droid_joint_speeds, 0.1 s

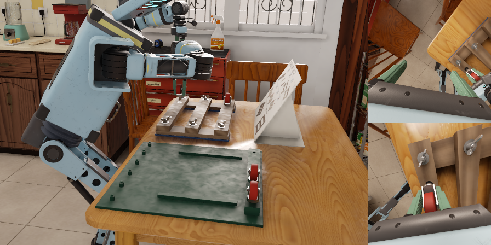R joints 116 -8 -87 90 85 -94 31, 393 129 855, 0 0 -100, 91 -41 0, 32. L joints 140 69 -85 109 104 -109 43, 449 377 1020, 0 0 -100, 0 -100 0, 110. Torso joints 341. Base. Camera -22 -1631 1338, 23 92 -33, 97 -24 2

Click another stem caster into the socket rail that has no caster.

[-0.03, -0.01, -0.04, 0.00, -0.03, 0.03, 0.01, 0.83, 0.00, 0.00, 0.00, 0.00, 0.00, 0.00, 0.00, 0.00, 0.000, 0.000, 0.000, 0.00]
